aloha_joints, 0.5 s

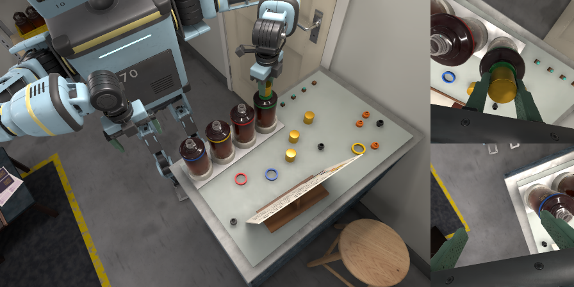R joints 124 29 -97 115 -69 86 -96, 355 -87 287, -1 1 -100, 0 100 1, 110. L joints 106 73 -87 123 96 -96 75, 354 346 233, 0 0 -100, -42 91 0, 35. Torso joints 506. Base. Camera 863 -2 910, -51 13 -85, 45 88 -14
[1.857, 1.280, -1.521, 2.150, 1.683, -1.682, 1.307, 0.32, 2.157, 0.513, -1.690, 2.009, -1.209, 1.496, -1.678, 1.00, 0.506, 0.000, 0.000, 0.000]

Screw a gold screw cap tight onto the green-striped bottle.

[1.850, 1.280, -1.513, 2.149, 1.679, -1.683, 1.551, 0.23, 2.159, 0.513, -1.689, 2.009, -1.210, 1.497, -1.677, 1.00, 0.506, 0.000, 0.000, 0.000]
